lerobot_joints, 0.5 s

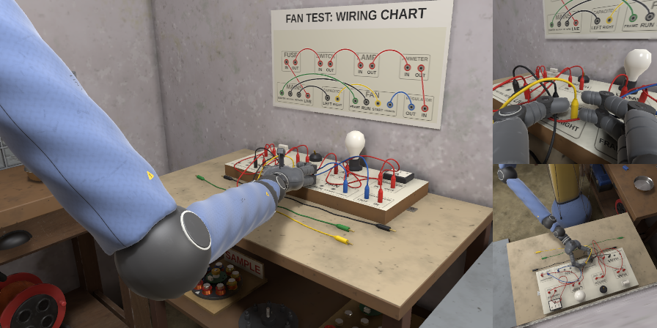R joints 14 33 -32 83 5 -1 126, 944 -277 65, 94 31 -14, 31 -95 0, 15, tips 0 -20 159, 15 19 160, -15 17 159. Torso joints 920. Base. Camera -93 -909 496, 75 58 -32, 60 -80 -4
{"j1.pos": 13.8, "j2.pos": 32.9, "j3.pos": -32.2, "j4.pos": 82.9, "j5.pos": 4.8, "j6.pos": -0.6, "j7.pos": 126.3, "grip.pos": 10, "thumb_x.pos": 0.0, "thumb_y.pos": -20.1, "thumb_z.pos": 158.6, "index_x.pos": 15.2, "index_y.pos": 18.8, "index_z.pos": 159.7, "middle_x.pos": -15.2, "middle_y.pos": 16.8, "middle_z.pos": 159.1, "t1.pos": 920.1, "forward.pos": 0.0, "left.pos": 0.0, "turn_left.pos": 0.0}

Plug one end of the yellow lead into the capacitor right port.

{"j1.pos": 12.7, "j2.pos": 33.7, "j3.pos": -31.7, "j4.pos": 84.4, "j5.pos": 5.0, "j6.pos": -0.9, "j7.pos": 126.5, "grip.pos": 11, "thumb_x.pos": 0.0, "thumb_y.pos": -19.7, "thumb_z.pos": 158.5, "index_x.pos": 15.2, "index_y.pos": 18.5, "index_z.pos": 159.8, "middle_x.pos": -15.2, "middle_y.pos": 21.2, "middle_z.pos": 160.6, "t1.pos": 920.1, "forward.pos": 0.0, "left.pos": -0.1, "turn_left.pos": 0.0}
